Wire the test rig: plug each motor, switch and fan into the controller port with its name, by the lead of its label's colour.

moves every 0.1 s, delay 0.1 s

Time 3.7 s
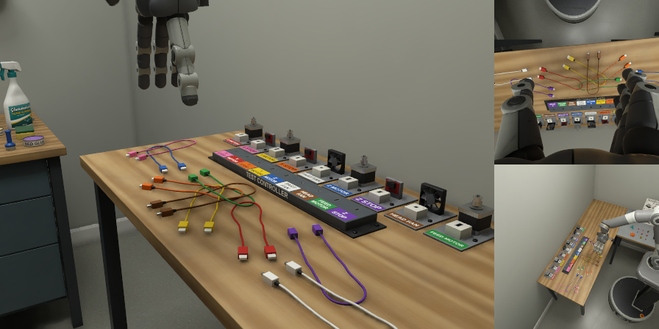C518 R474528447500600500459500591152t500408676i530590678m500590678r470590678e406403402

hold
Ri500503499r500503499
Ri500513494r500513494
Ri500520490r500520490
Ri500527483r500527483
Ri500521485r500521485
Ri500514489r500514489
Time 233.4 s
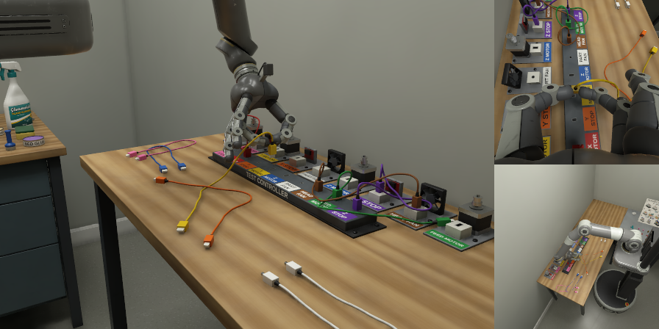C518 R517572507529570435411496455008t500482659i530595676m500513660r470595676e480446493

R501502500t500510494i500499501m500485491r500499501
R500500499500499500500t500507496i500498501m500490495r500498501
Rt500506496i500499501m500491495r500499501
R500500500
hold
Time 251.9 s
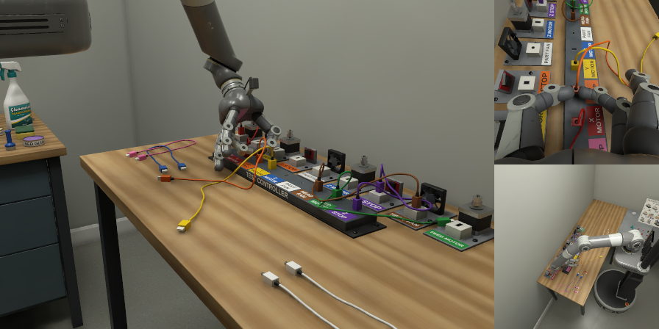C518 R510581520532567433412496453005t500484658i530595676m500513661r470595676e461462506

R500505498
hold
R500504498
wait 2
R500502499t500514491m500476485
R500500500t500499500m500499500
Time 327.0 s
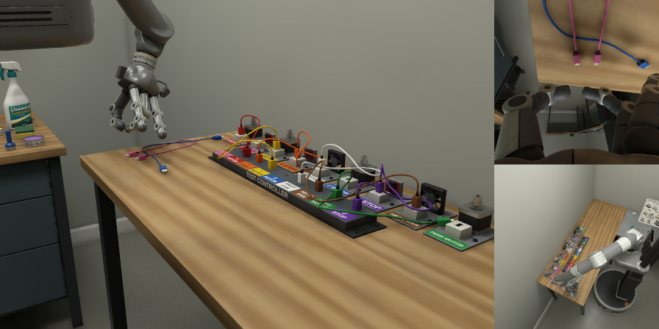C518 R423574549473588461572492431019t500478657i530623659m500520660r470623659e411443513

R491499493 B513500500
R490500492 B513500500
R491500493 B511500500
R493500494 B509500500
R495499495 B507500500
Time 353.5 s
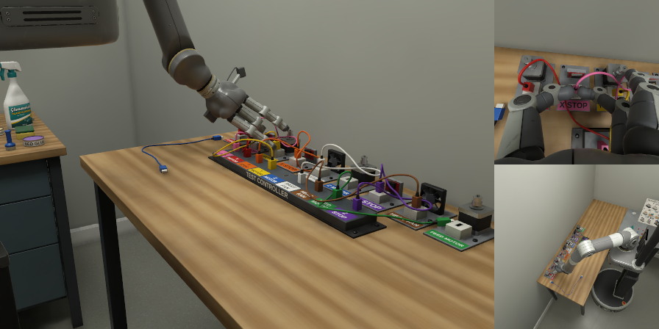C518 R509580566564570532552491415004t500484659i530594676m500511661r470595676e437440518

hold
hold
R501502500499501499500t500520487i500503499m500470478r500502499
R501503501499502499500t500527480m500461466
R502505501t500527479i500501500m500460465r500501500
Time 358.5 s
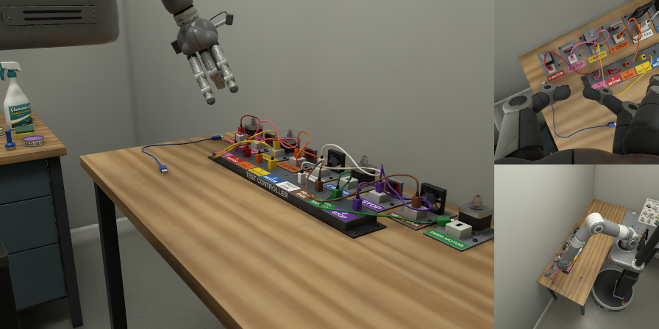C518 R486546557539591513505512401019t500478658i530625657m500520660r470624658e446401496

R499498506514526524500
R501503509515528522500
R502507511516529520500
R502510514516530517500
R502513516515532514500
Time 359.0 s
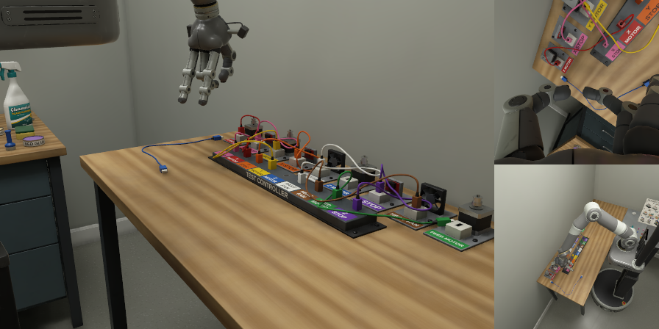C518 R485547561510596526449527419019t500478658i530625657m500520660r470624658e468400486

R502513518514534512500
R501514520512535510500
R501513522510536509500
R500513523509536508500
R500512524508536508500
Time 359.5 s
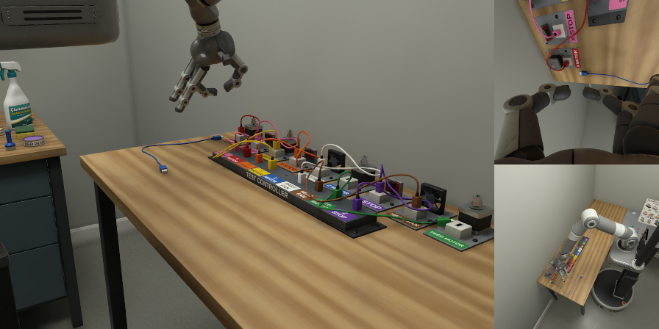C518 R485554572513591540406524475019t500478658i530625657m500520660r470624658e462406494

R498513524507536508500
R498513524507537508500
R497514524507537508500
R496515524507535509500
R496517522507532508500
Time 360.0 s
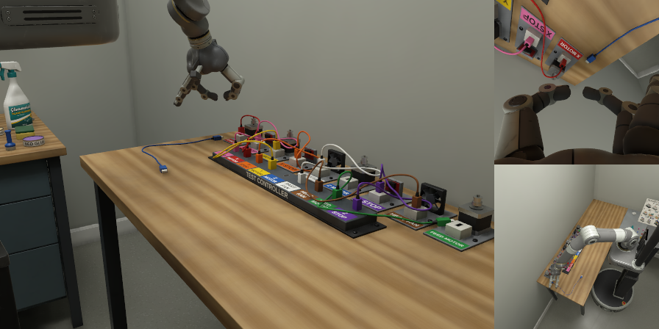C518 R484561585525589538410507543019t500478658i530625657m500520660r470624658e442417508

R497520518506528507500
R496522513506522505500
R497521508505516502500
R499516503503509500500
R499510501501504499500
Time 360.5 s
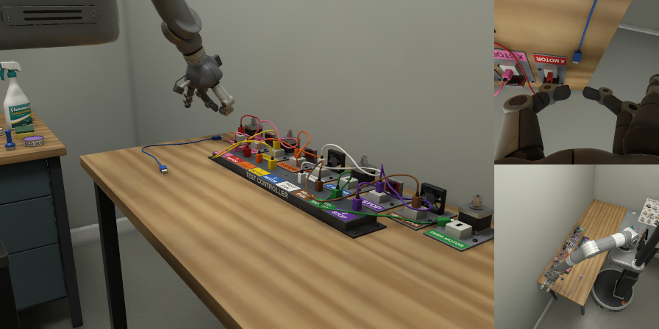C518 R482572593531588534437492577019t500478658i530625657m500520660r470624658e428433516

R500504500
hold
hold
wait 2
R496503497505504495500
R491506495510508490500
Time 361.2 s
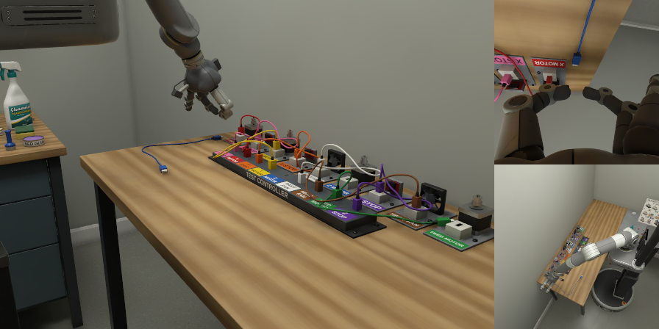C518 R482574593533588534439493579019t500478658i530625657m500520660r470624658e425436517

R487508494511510488500
R489511496511510488500
R492517497510508488500
R495524498507505492500
R497528500
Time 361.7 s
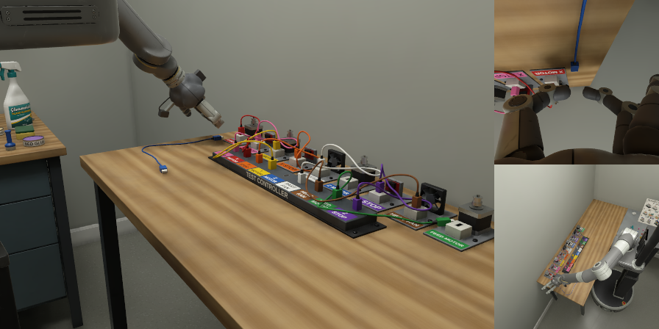C518 R478579590554573542450487586019t500478658i530625657m500520660r470624658e392457514

R500525500
R501517499
R500510499
R499505500t500503500m500497500
R500503500t500505500m500495500
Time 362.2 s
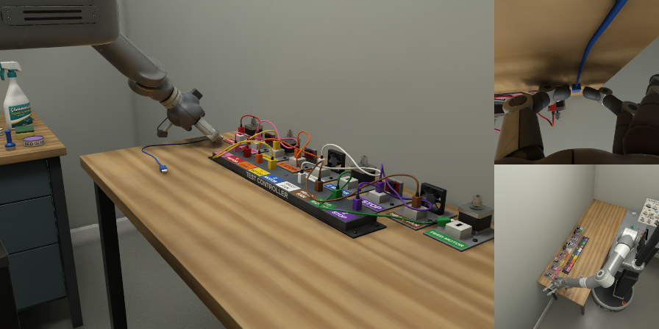C518 R477590590557570543451487586019t500478658i530625657m500520660r470624658e387473511

hold
R500502500m500495500
Rt500503500m500495500
Rt500500499i500499501m500497499
Rt500504497i500495505m500491494r500498502
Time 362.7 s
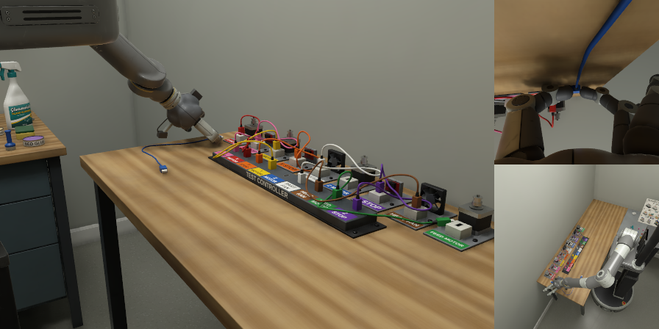C518 R477591590557570543451487586010t500482658i530625657m500515661r470624658e387473511

Rt500508495i500493506m500484490r500494505
Rt500510494i500493506m500484490r500490508
R500498499t500511494i500492506m500482490
R500494499i500492506r500492506
R501487500t500511494i500492506m500484491r500492505
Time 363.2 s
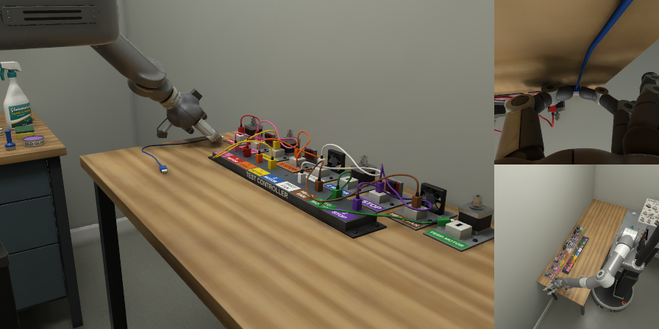C518 R477590590557570543451487586009t500482657i530614666m500514660r470613666e387472511

R500481500t500507497i500492505m500489495r500492505
R500478500t500505497i500492505m500493496r500492505
R500480499r500492505
R500487500i500494503
Rm500492496
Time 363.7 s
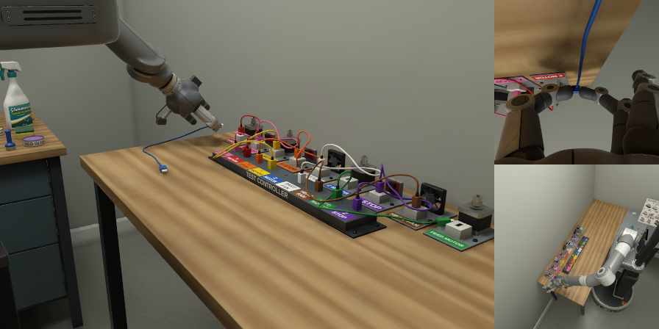C518 R477580590557570543451486586009t500482658i530603673m500514660r470601674e387462512

hold
Ri500496502
R500499499
R499491493497496501500
R497483486494492503500i500497501
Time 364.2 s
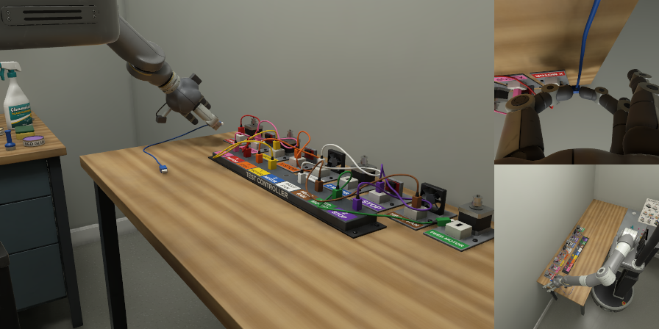C518 R477580590556570543450487586009t500482658i530598675m500514660r470600675e387462512

R498479476490488504500t500507497m500490495r500500499
R499480468487484504500t500508496m500489494
R500481464485482504500t500509495i500499500m500487493r500499500
R503481455481479503500t500510494m500485491r500496502
R506482445477476502500t500511493m500483490
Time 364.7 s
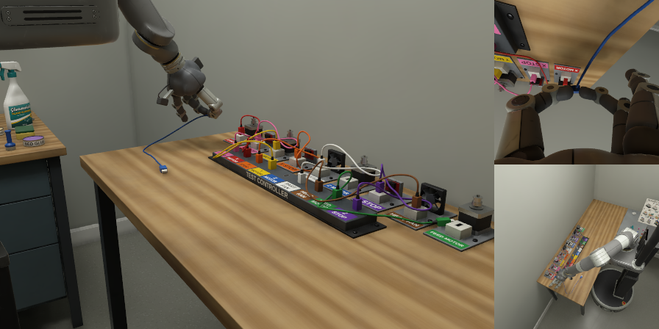C518 R477568571539584538426505567009t500482658i530594676m500514660r470598675e413425511

R509483441476476502500m500482489
R511485441477478501500t500512493m500481489
R514487441477479501500r500499500
R516488441476480500500
R519489442476482500500
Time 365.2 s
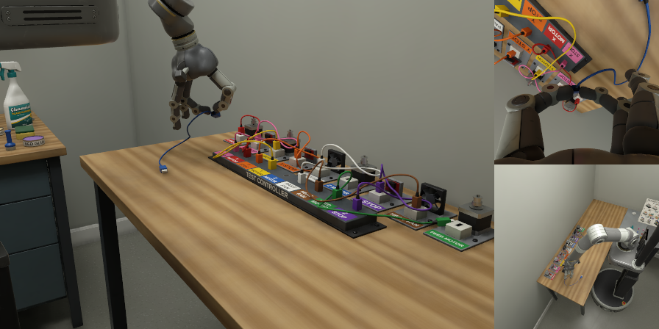C518 R483560539528595513406525523008t500482658i530594676m500514660r470595676e435405501

R522491443476483500500
R525492444476484501500
R529494446475485502500
R534497449473486503500e528509499
R538501453471487504500e528520507
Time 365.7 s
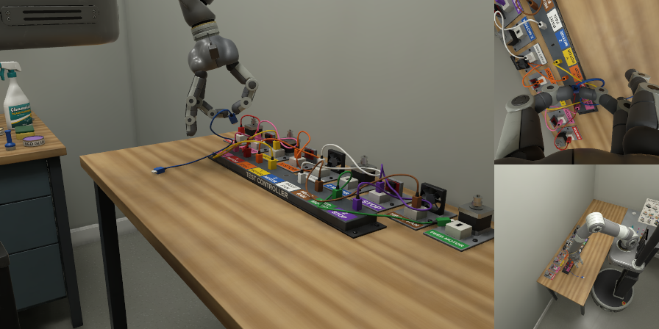C518 R496557512528594482404525485008t500482658i530594676m500514660r470595676e447401495

R543508460468488506500e533535516
R546516468468489507500e533550523
R543525480472491507500e528562527
R535531491477493505500e521564525
R524529498485495502500e513554519
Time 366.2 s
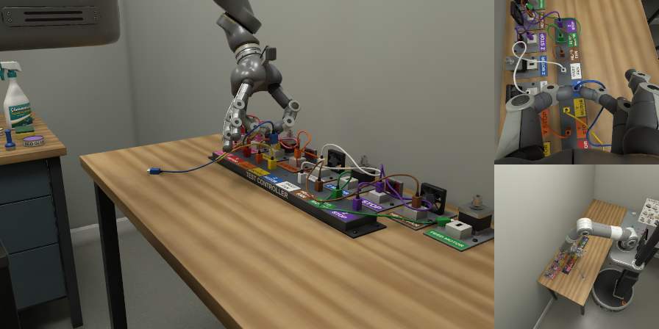C518 R519564495526577441409499458008t500482658i530594676m500514660r470595676e463421504

R515524501492496500500
R508516501497497499500
R504510501499498499500t500509495i500499501m500486492r500499501
Rt500506497m500490495r500498501
Rr500499500
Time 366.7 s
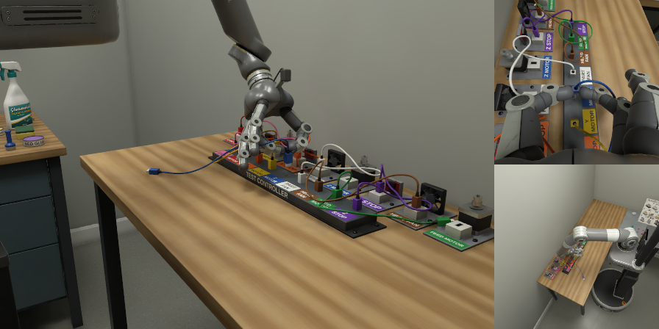C518 R525574495529569434412493454008t500482658i530594676m500514660r470595676e467439510

hold
hold
hold
R499505504500501500500
R498510506500501501500
R499511505499501501500
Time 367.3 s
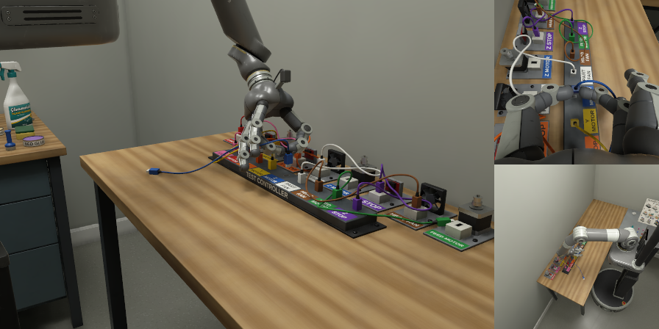C518 R525574496529569434411493454008t500482658i530594677m500514660r470594676e467441510

R500509502
R500506501
R500504500
Ri500501499r500501500
R500501500
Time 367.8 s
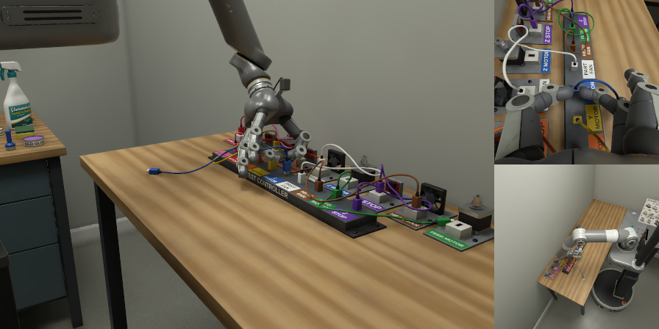C518 R524579497528569433411492455008t500482658i530594677m500514660r470594676e468445511

R500501500
hold
R500501500
R500501500
R500502499
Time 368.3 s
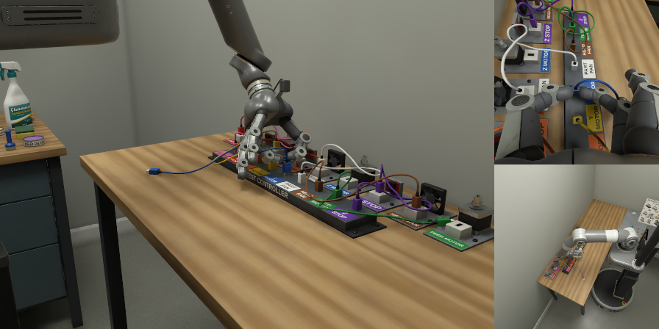C518 R524579498528569433411492455008t500482658i530594676m500514660r470595676e468446511

hold
R500502499t500508496m500488494
Rt500509496m500487493
Rt500510495m500485492
Rt500511494m500483490
Rt500512493m500481489
Rt500513493m500480488
R500502499t500515491i500502499m500476485r500501499
